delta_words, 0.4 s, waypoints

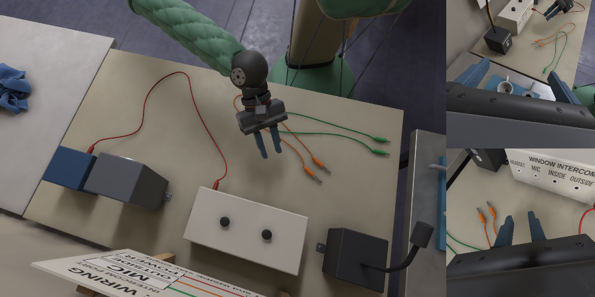R 80 615 199, 27 67 -69, -93 0 -36, 28. L 545 432 110, -82 56 -12, -1 20 98, 110. Camera 1529, -7 95 32, 100 7 0

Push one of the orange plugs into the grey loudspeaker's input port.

R right 72 down 27 away 8 ccw 18 L right 0 tipaway 0
